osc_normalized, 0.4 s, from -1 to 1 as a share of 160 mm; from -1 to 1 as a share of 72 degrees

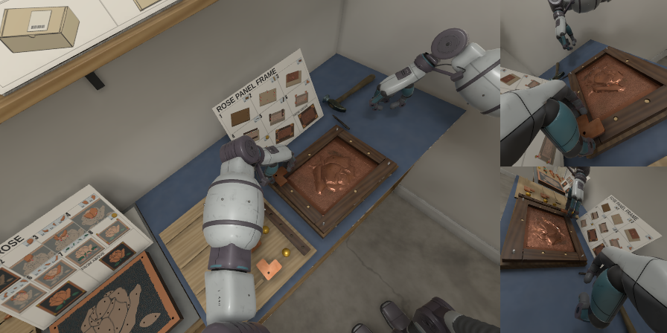R 682 -346 904, 0 0 -100, 53 85 0, 11, tips 24 36 133, 26 81 135, 8 54 93. L 708 117 873, 0 0 -100, -13 99 0, 55, tips 21 -18 153, 30 -93 155, 6 -93 154. Base. Camera 341 328 1607, 52 -16 -84, -52 -84 -16

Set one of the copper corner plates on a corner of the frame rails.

[0.000, 0.000, 0.000, 0.000, 0.000, 0.000, 0.81, 0.000, 0.000, 0.000, 0.000, 0.000, 0.000, 0.000, 0.000, 0.000, 0.003, -0.006, -0.015, 0.000, 0.000, 0.000, 0.33, 0.000, 0.000, 0.000, 0.000, 0.000, 0.000, 0.000, 0.000, 0.000, 0.000, 0.000, 0.000]
